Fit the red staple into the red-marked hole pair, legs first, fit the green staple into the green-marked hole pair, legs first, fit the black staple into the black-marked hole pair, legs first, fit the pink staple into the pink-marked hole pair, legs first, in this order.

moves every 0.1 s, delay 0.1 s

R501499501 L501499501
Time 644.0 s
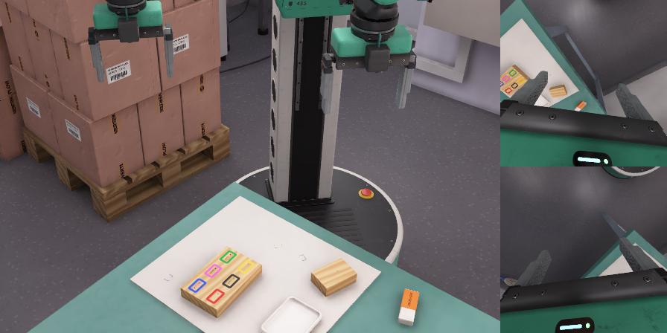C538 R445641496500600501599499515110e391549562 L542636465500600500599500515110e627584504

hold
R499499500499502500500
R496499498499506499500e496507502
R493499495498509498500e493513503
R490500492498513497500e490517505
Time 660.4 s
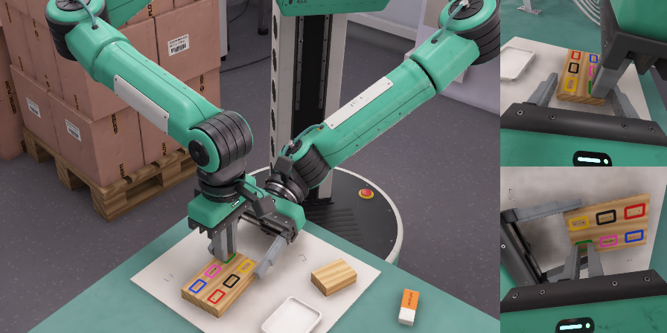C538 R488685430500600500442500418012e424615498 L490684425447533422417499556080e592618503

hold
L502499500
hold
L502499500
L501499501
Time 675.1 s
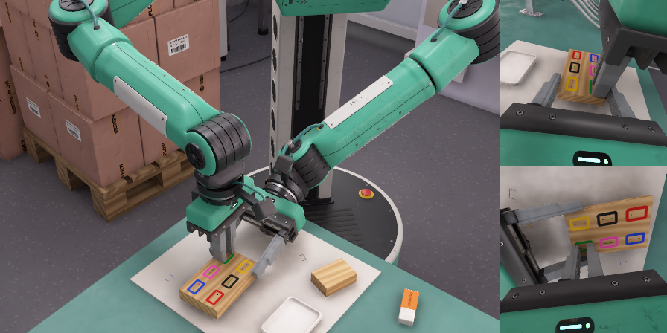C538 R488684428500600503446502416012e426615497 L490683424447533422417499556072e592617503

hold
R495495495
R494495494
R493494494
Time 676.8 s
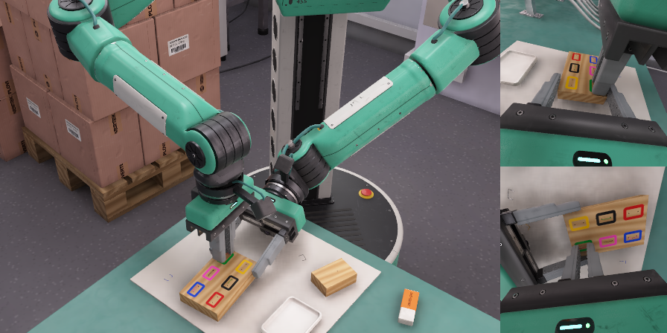C538 R487683428500600501445501416012e426614497 L490683424447532421417500556072e592618503

R501501505
R502501506
R503502506
hold
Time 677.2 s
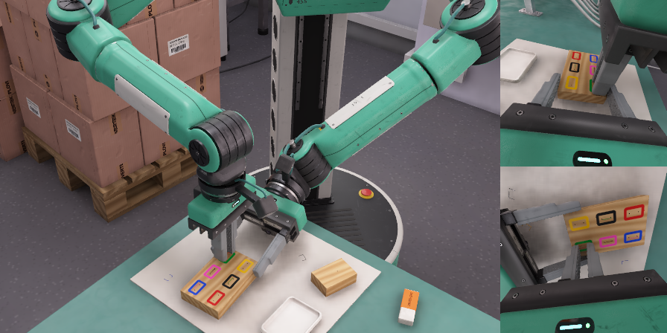C538 R488684429499600500445500417012e425615498 L491683425447533422417500556072e593617503

hold
R502500504
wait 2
R501500502
R500500501501500500510
R500500501501500500503
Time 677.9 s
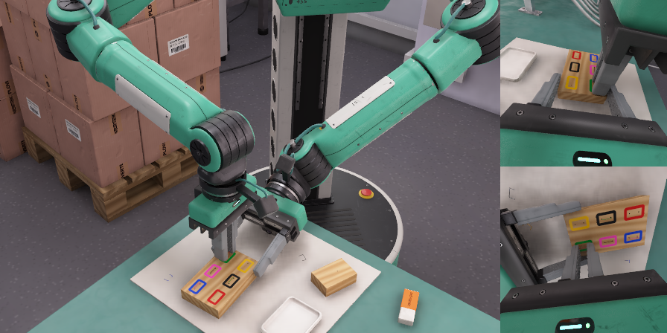C538 R488684430499600500444500417012e425615498 L491684425447533422417500556072e593617503

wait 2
R500500501
hold
L501501501
L501502501
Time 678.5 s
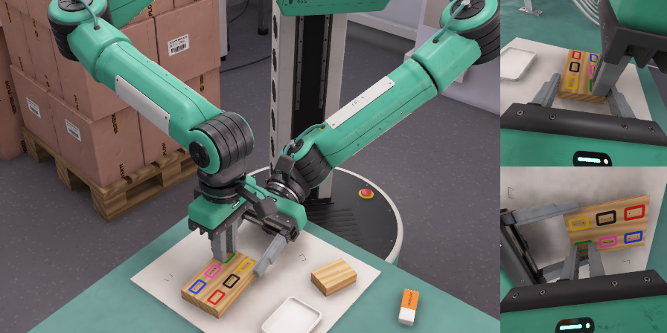C538 R488685430499600501444500417015e426615498 L491684425447533422417500556072e593618503

hold
hold
L500501500
hold
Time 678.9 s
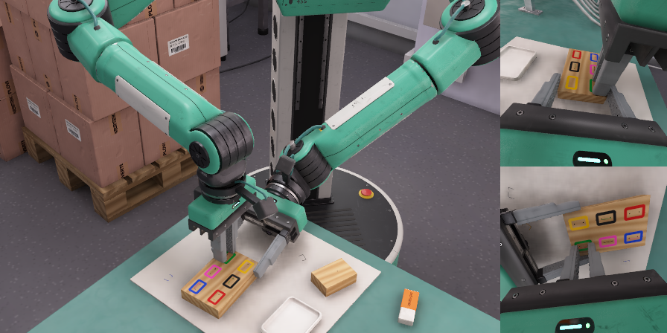C538 R488685430499600501444500417015e426615498 L491684425447533422417500556072e593618503

hold
R501500501500499500500
hold
R501500501499499501500
hold
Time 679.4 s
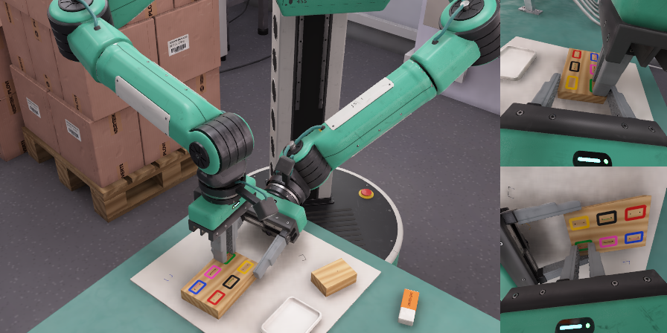C538 R488685430499600501445500416015e426615498 L491684425447533422417500556072e593618503

hold
R501499501
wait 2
R501500501
hold
R500499501500500500496
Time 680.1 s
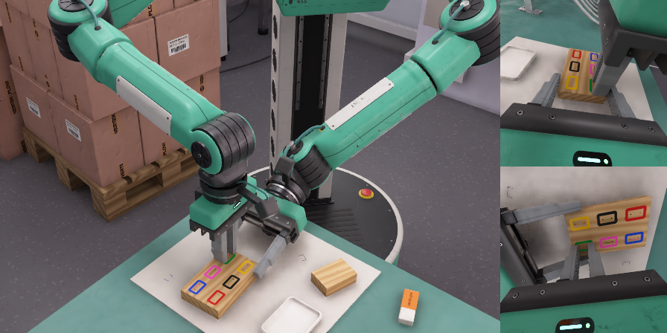C538 R488685430498600500446499416015e426615497 L491684425447533422417500556072e593618503

hold
R500499501500500500487
L501500501
hold
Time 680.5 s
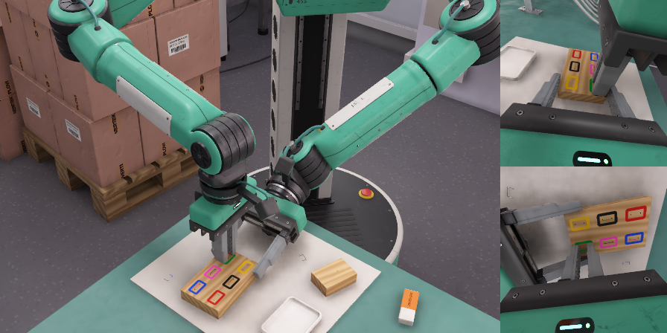C538 R488685429498600500446499416012e426615498 L491684425447533422417500556072e593618503

R501498501
R501496501
R501495501
R501493501
R501492501499500500500
R501492501
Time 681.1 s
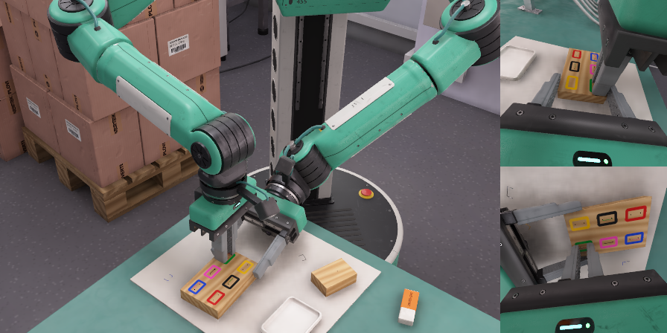C538 R488685429498600500445499416012e426615497 L490684425447533422417499556072e593618503

hold
hold
hold
R501493501
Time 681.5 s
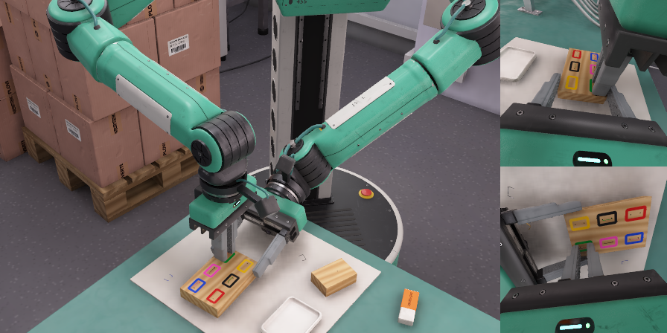C538 R488684429498600500445499416012e425615498 L490684425446533422417499556072e593618503

hold
hold
hold
hold
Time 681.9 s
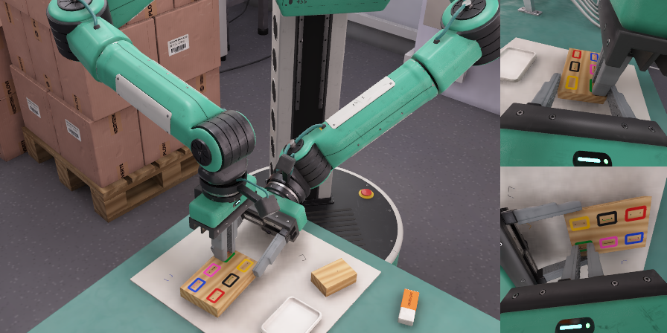C538 R488684429498600500445499416012e425615498 L490683425446533422417499556072e593618503

hold
hold
hold
hold
hold
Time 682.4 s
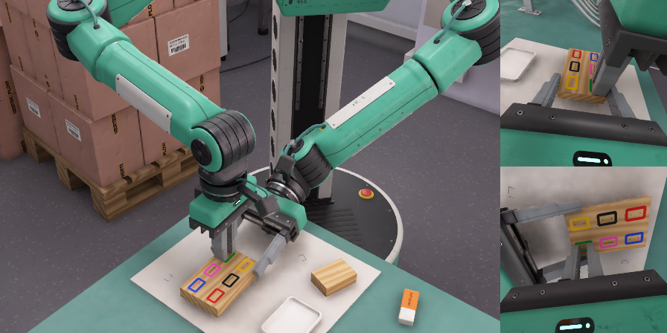C538 R488684429498600500445499416012e425615498 L490683425446533422417499556072e593618503

hold
hold
hold
hold
hold
